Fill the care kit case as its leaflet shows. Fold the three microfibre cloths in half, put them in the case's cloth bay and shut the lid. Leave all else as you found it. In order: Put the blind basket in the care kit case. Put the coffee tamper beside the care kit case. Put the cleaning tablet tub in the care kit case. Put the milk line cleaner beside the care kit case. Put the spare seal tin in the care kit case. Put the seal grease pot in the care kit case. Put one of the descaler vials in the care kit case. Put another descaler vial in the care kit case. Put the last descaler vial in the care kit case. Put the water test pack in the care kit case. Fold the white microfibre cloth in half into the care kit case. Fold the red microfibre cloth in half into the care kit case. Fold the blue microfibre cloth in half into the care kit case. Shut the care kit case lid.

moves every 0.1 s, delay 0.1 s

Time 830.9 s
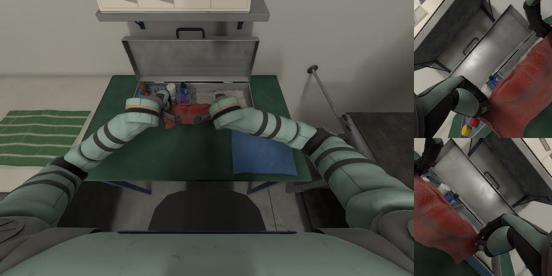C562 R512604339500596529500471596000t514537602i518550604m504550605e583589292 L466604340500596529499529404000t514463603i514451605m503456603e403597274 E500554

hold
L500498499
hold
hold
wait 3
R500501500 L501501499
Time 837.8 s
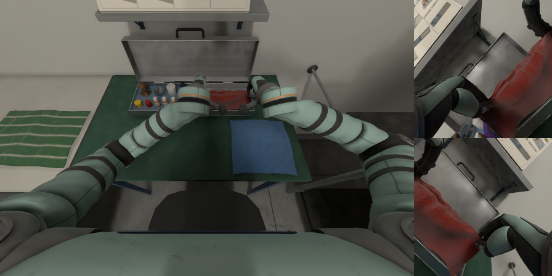C562 R544594349500592540500460592000t514537602i518550604m504550605e611577281 L499594349500592540500540408000t514463603i514451605m503456603e435596290 E500554

R504497526501500500500e497492508 L504498526
R502498527e494493510 L501498527
R500498527e492495511 L499498528
R499498527 L498498528
R499498527 L498499528
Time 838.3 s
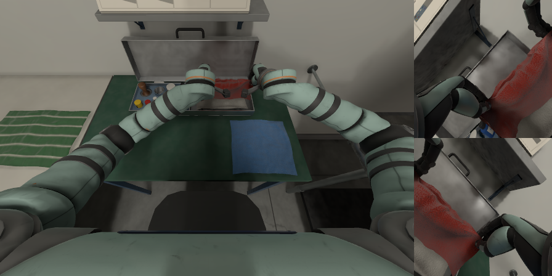C562 R546594365500592540500460592000t514537602i518550604m504550605e608573286 L501594365500591540500540409000t514463603i514451605m503456603e436588297 E500554

R499498527 L499499527
R500500527 L499499527
R499500527 L499500528e505481510
R499500527 L499501527
R499502525 L498502525
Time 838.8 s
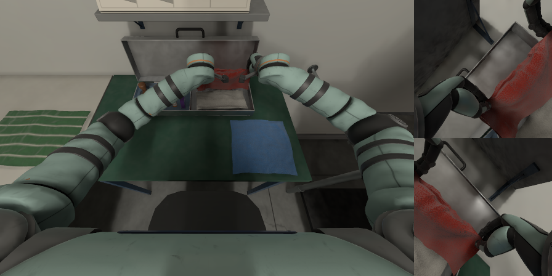C562 R546595381500592540500460592000t514537602i518550604m504550605e601571292 L501595381500591541500541409000t514463603i514451605m503456603e440579302 E500554

R499505520 L498505520
R499508514 L499508514
R499510508 L499510509
R500511505 L499510505
R499509503 L499509503
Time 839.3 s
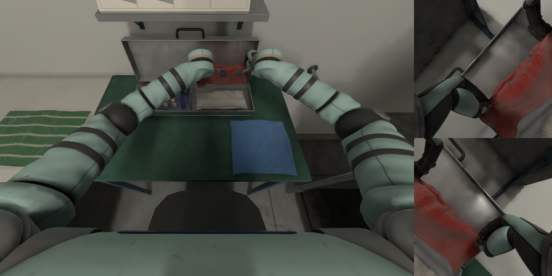C562 R546600390500591540500460591000t514537602i518550604m504550605e596573295 L501600390500591541500541409000t514463603i514451605m503456603e443576303 E500554

R499506501 L499506501
R499502500 L499502500
L499500499
hold
hold
